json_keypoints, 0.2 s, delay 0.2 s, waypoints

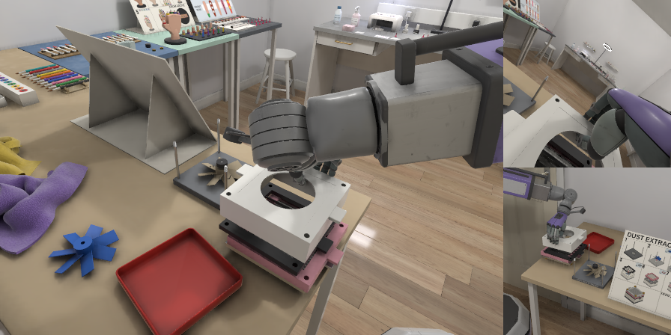R 528 68 885, 1 -30 -95, -5 -95 30, 17, tips 15 30 121, 21 61 122, 4 62 122, -12 61 120, -27 60 108. Base. Camera 391 517 1216, 40 -71 -58, -85 -52 5
{"arm": {"points": [526.2, 104.3, 999.9, 528.9, 86.0, 879.9, 527.1, 51.0, 890.8], "thumb": [15.4, 29.7, 121.0], "index": [21.5, 61.1, 122.5], "middle": [3.8, 61.5, 122.4], "ring": [-12.0, 61.1, 119.6], "little": [-27.4, 60.1, 107.9]}, "base": [0.0, 0.0, 0.000]}

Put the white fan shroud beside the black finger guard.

{"arm": {"points": [522.0, 103.3, 968.1, 523.9, 78.6, 850.1, 523.2, 57.6, 856.6], "thumb": [16.7, 56.7, 110.8], "index": [20.3, 43.4, 116.5], "middle": [3.4, 57.1, 120.2], "ring": [-11.8, 53.4, 117.0], "little": [-27.6, 59.0, 107.8]}}
